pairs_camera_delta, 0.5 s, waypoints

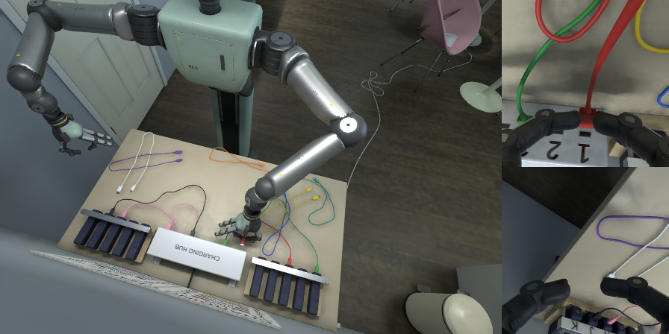R -672 -62 933, 6 65 76, 90 -36 23, 26, tips 0 -23 129, 23 101 130, 0 21 130, -23 103 129. L -30 281 895, -21 76 61, 95 30 -5, 10, tips 0 16 129, 23 -101 131, 0 -12 131, -23 -102 130. Base. Camera 966, 5 -46 -89

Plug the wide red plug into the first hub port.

R: position x=+1 y=+0 z=-1 grip=-1 thumb thumb_x=+0 thumb_y=+0 thumb_z=+0 index index_x=+0 index_y=+2 index_z=-1 middle middle_x=+0 middle_y=+0 middle_z=+0 ring ring_x=+0 ring_y=+0 ring_z=+0 | L: position x=-1 y=+4 z=-2 rotation rx=+2.0 ry=-0.1 rz=-0.5 grip=-10 thumb thumb_x=+0 thumb_y=-18 thumb_z=-13 index index_x=+0 index_y=-1 index_z=-1 middle middle_x=+0 middle_y=+26 middle_z=-21 ring ring_x=+0 ring_y=+0 ring_z=+0 | base forward=+0 left=+0 turn_left=+0.0
